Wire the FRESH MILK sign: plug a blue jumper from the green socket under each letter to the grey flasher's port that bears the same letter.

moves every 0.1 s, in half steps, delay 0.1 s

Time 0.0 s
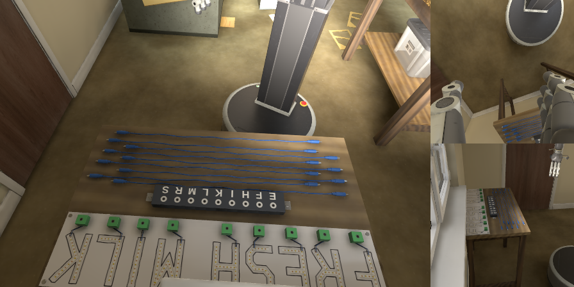C555 R474599471500600500586500450152t500408676i530590678m500590678r470590678e527450496

hold
B504500501
B513500505
B526500510
B538501515
B547501519
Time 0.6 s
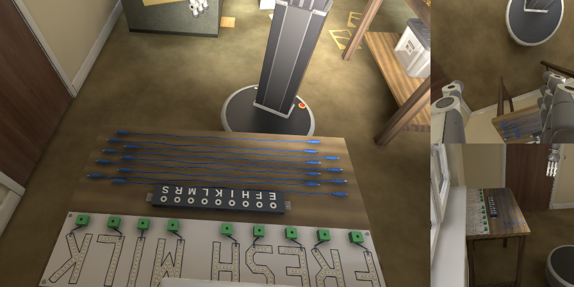C555 R471599462500600500587500451152t500408676i530590678m500590678r470590678e524450491

B554501521
B559501522
B561501523
B560501523
B556501522
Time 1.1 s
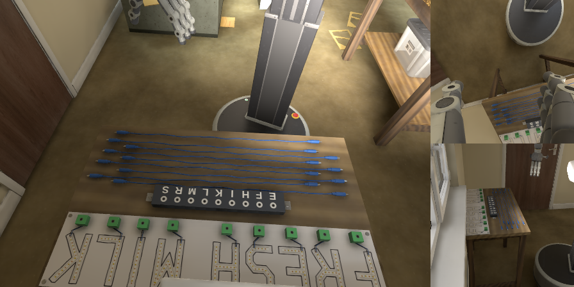C555 R460599419500600500592500460152t500408676i530590678m500590678r470590678e510450451

B549501520
B540501516
B529501511
B517500505
hold
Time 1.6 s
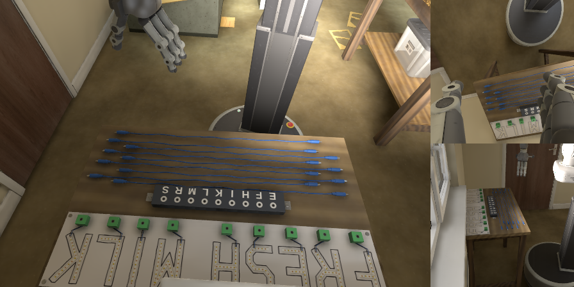C555 R457599394500600500594500465152t500408676i530590678m500590678r470590678e505450429

hold
hold
hold
hold
hold
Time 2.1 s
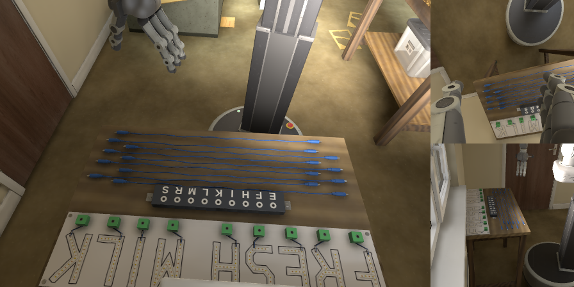C555 R457599395500600500594500465152t500408676i530590678m500590678r470590678e505450429

hold
hold
hold
R500498500e505504503
Re509506504
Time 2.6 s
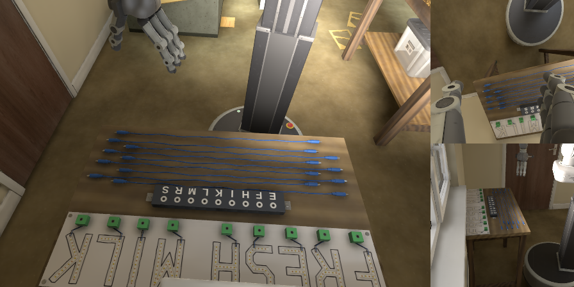C555 R457599395500600500594500465152t500408676i530590678m500590678r470590678e505451429

Re513508506
Re513512506
Re515514506
Re519514508
Re520518509
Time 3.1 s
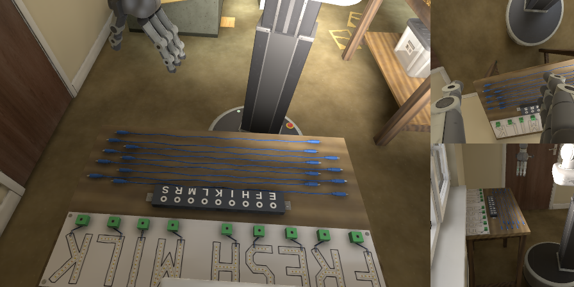C555 R457599395500600500594500465152t500408676i530590678m500590678r470590678e508453430

Re522520511
Re522522511
Re523524509
Re525526510
Re525526510
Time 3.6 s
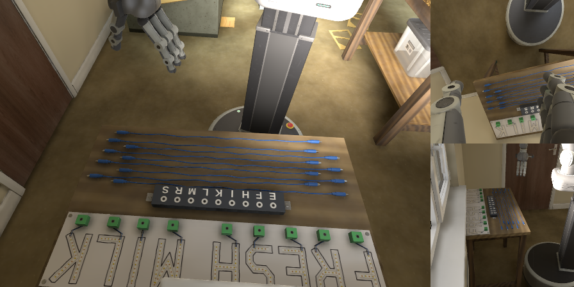C555 R457599395500600500594500465152t500408676i530590678m500590678r470590678e516460434

Re523526509
Re523526509
Re521528508
Re521528508
Re521528508
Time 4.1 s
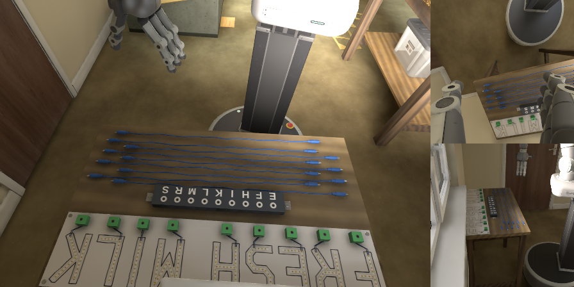C555 R457599395500600500594500465152t500408676i530590678m500590678r470590678e522468436

Re521530505
Re520530507
Re520530507
Re518530505
Re514526505
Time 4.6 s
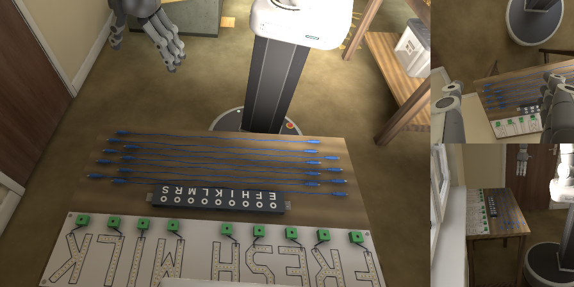C555 R457599395500600500594500465152t500408676i530590678m500590678r470590678e527475438

R500502500e510520502
Re509516501
hold
Re503508502
hold
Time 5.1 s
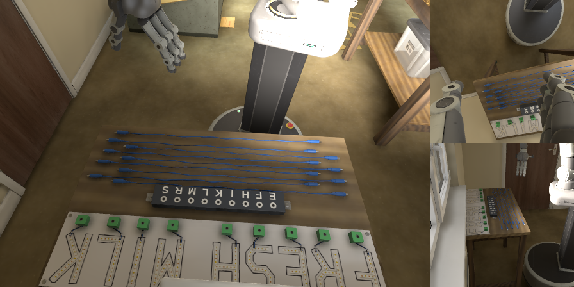C555 R457599395500600500594500465152t500408676i530590678m500590678r470590678e530480439

hold
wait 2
Ri500501499r500501499
Ri500509496r500509496
Ri500517491r500517491
Ri500523487r500523487
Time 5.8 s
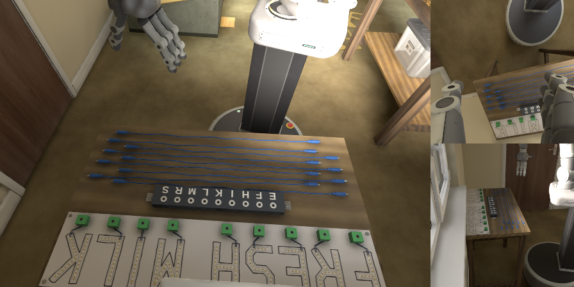C555 R457599395500600500594500465152t500408676i530598675m500590678r470598675e530480439

Ri500519488r500519488
Ri500516489r500516489
Ri500510492r500510492
Ri500507495r500507495
Ri500505496r500505496
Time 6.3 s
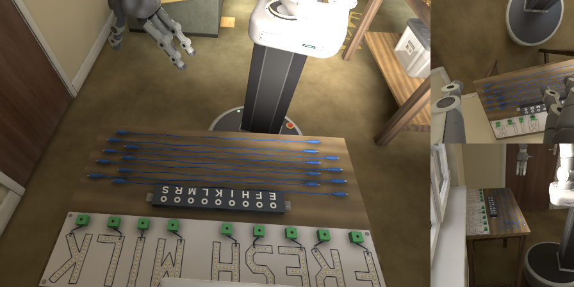C555 R457599395500600500594500465152t500407676i530620660m500590678r470620660e530480439

R508502496499504502500t500507500i500504497m500494500r500504497
R528504485496516502500t500512500m500488500
R549506476492530504500t500511500m500489500
R561508469488542506500t500510499m500490499
R565510467487550508500t500508499m500490499
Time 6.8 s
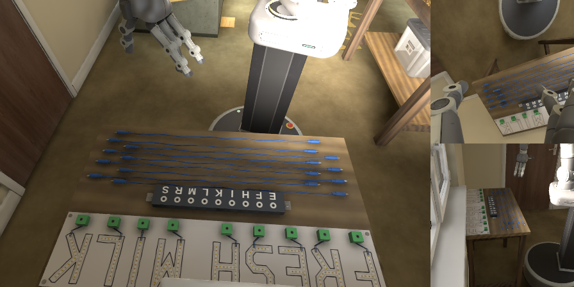C555 R464600391497600496586501449137t500418676i530624657m500578679r470624657e535479439

R562510468488554511500t500507500m500489500
R558508470486554512500t500506500m500488500
R552506475489550512500t500507500m500488500
R545506478492546511500t500507500m500488500
R539506479493542510500t500508500m500488500
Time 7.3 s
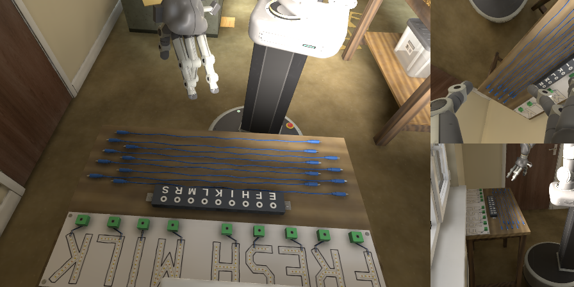C555 R480602382482598490551501414110t500429676i530624657m500561678r470624657e551476441

R535506481493538510500t500508499m500488500
R533506481495538511500t500509500m500488497
R534504480496538512500t500509499m500488491
R533504481499538512500t500510500m500487485
R533506481499538512500t500510500m500488485
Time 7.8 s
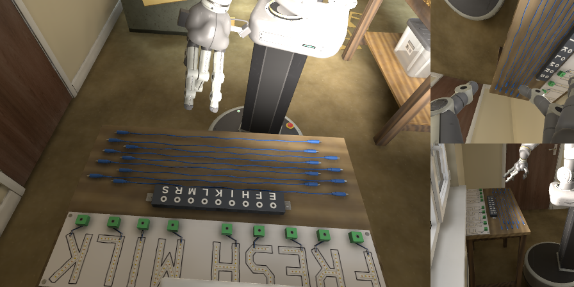C555 R490604376467594497512501401076t500441676i530624657m500540670r470624657e556475441

R537508479499542512500t500510500m500489490
R541506477501546513500t500511496m500490496
R544506472501548516500t500512490m500494499
R548510470503552517500t500512486m500495500
R552510468506556516500t500512485m500495500
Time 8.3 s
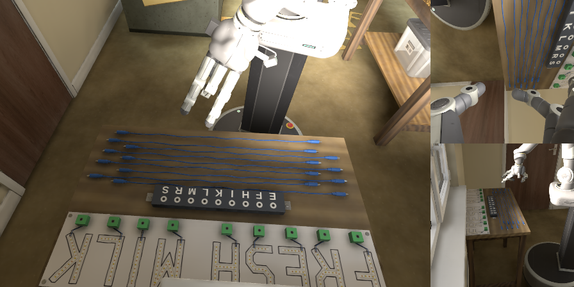C555 R501606370456589515467500406045t500458668i530624657m500527660r470624657e549477430

R554510465508556516500t500510490m500495500
R557512464510556514500t500508495e453544403
R561512462511556512500t500506499
R558510463512550511500t500505500
R556510466510540507500t500507501
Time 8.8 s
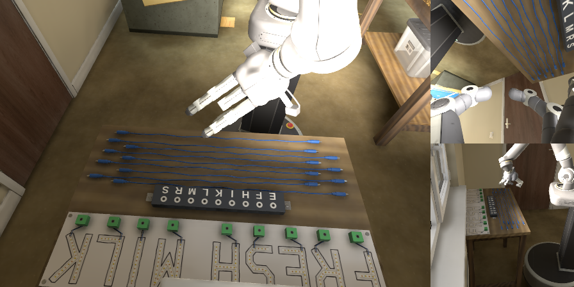C555 R518608360461580545424500435028t500470658i530624657m500522660r470624657e538489404

R544508475507528505500t500505499i500499501m500495498r500499501
R521504491t500502500i500501500m500499500r500501500
Rt500502499i500499501m500495498r500499501
R499500502501500498500t500502501i500500499m500502501r500500499
hold
